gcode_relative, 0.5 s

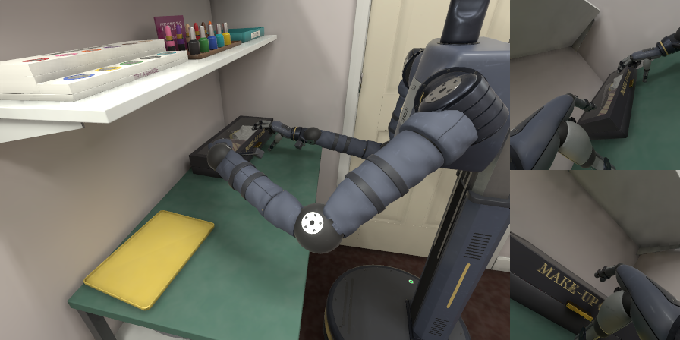R 626 -249 538, 81 -3 -58, 58 -2 81, 96, tips 15 -12 123, 24 106 124, 7 106 125, -10 41 66, -22 39 59. L 635 76 589, 24 -45 -86, -40 76 -51, 96, tips 15 12 123, 23 -102 126, 6 -106 125, -10 -40 66, -21 -39 60. Base. Camera 242 798 1021, 33 -80 -50, -94 -35 -6

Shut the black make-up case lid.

T1 G91 G1 X-26.4 Y-5.3 Z31.7 A0.1 B2.9 C-0.1 S96.0
T2 G91 G1 X-27.6 Y12.8 Z20.2 A-1.4 B-0.9 C6.3 S96.0
